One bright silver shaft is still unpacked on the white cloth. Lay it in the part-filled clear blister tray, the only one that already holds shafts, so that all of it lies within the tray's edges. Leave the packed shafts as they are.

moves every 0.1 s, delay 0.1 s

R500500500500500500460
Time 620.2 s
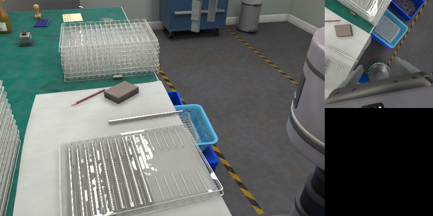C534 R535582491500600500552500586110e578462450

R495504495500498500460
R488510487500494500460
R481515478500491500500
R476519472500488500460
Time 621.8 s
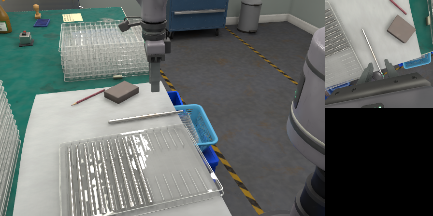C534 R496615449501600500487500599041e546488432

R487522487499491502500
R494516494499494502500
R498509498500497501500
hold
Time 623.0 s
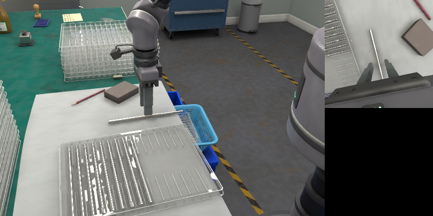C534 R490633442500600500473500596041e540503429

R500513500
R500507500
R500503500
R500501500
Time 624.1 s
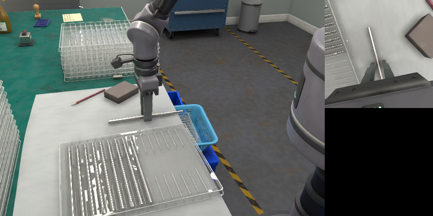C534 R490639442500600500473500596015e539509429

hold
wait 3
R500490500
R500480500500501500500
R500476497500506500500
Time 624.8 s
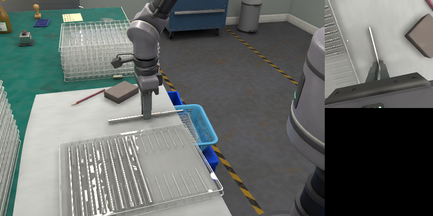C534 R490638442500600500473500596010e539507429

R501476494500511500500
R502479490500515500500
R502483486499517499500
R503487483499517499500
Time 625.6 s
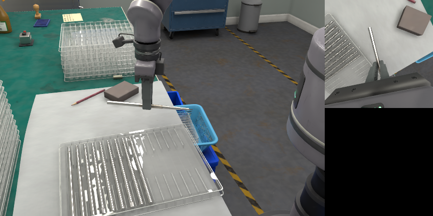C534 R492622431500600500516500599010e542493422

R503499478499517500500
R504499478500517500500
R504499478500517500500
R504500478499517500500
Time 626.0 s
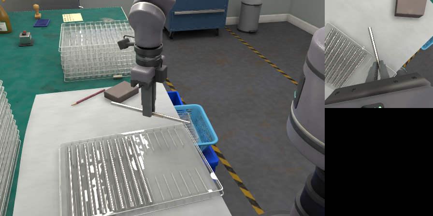C534 R493622422500600501542500591010e542491416

R503500478499518500500
R503500478500518500500
R503499478500517500500
R503499478500517500500
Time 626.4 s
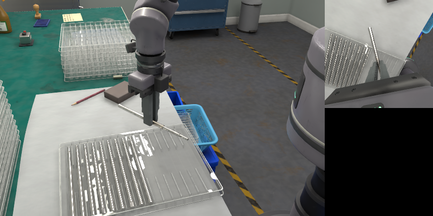C534 R494622412500600500565500576010e542490410

R503500478499518500500
R504501478499518500500
R504502478500517500500
R503504478500517500500
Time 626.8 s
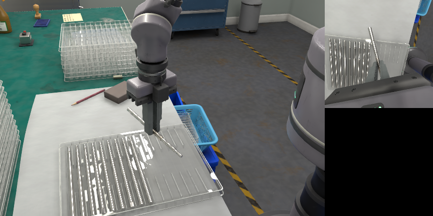C534 R496622402500600500583500556010e542489404

R503506479500517500500
R503509482499515500500
R502511485499512500500
R501513490
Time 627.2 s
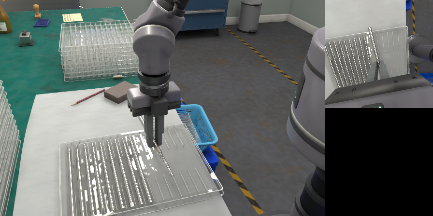C534 R497625393500600500594500533010e542491398

R500513495500501501500
R501508499
hold
hold
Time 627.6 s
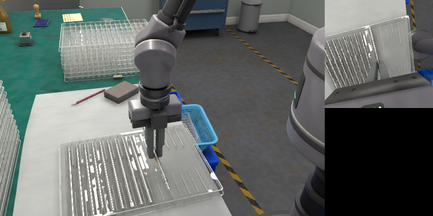C534 R497630390500600500596500528010e540495396

hold
R500508500
R501517500
R501517500
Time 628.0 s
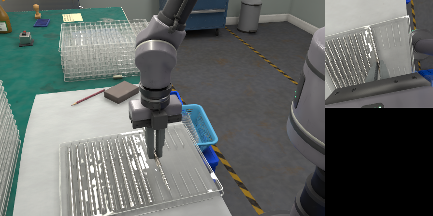C534 R497632390500600500596500528010e540496396

R499512500
R500507500
R500504500
hold
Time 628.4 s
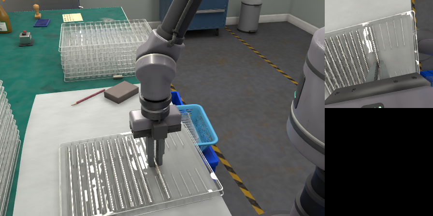C534 R497638390500600500596500528010e539501396

hold
R500500500500500500518
hold
hold
hold
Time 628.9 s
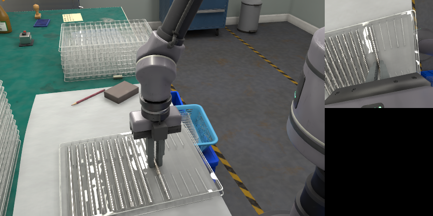C534 R497638390500600500596500528018e539502396

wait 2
R500499500
R500492500
R500484500
R502473500
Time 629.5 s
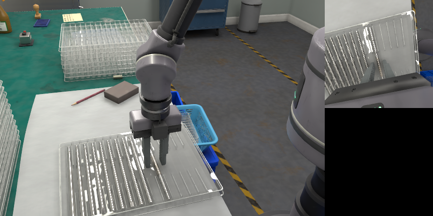C534 R497637390500600500596500528028e539500396

R503464501500500499532
R506459501
R508458501
R507465501
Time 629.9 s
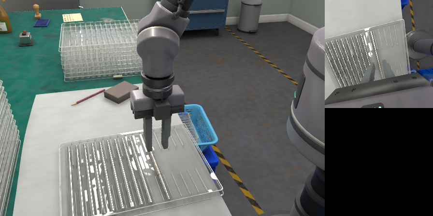C534 R499622390500600500596500528028e543488397

R505475501
R503488501
R501497500
hold
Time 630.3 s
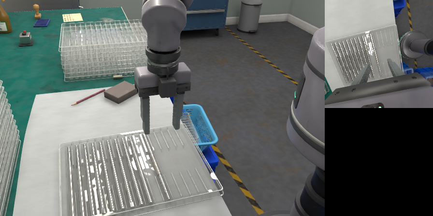C534 R501611391500600500596500528060e548478397

R500500500
hold
hold
hold
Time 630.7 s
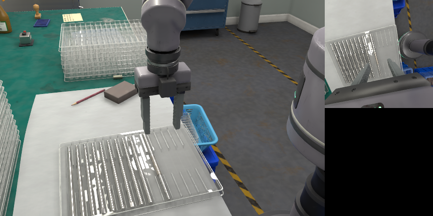C534 R501611391500600500596500528060e548478397

hold
hold
hold
hold
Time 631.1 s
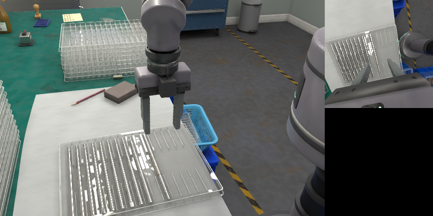C534 R501611391500600500596500528060e548478397

hold
hold
hold
hold
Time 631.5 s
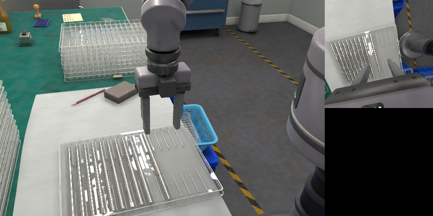C534 R501611391500600500596500528060e548478397

done
